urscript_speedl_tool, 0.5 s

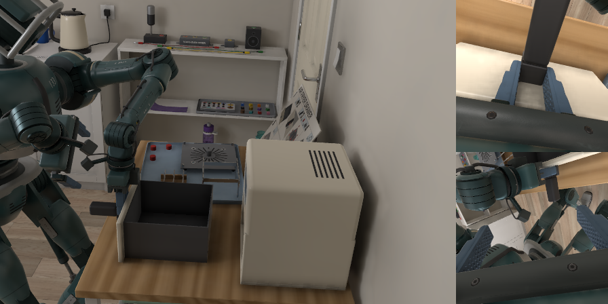R -302 508 960, 17 70 69, -4 71 -71, 110. L -242 721 1100, 0 100 -1, 3 1 100, 29. Base. Camera 1587, 2 44 90, 100 -5 0

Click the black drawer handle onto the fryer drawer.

speedl(in_tool([0.000, 0.000, 0.000, 0.00, 0.00, 0.00]), a=5) # right
rq_move(0) # right
speedl(in_tool([0.000, 0.000, -0.028, 0.00, 0.00, 0.00]), a=5) # left
rq_move(254) # left
set_base([0.001, 0.000, -0.001])
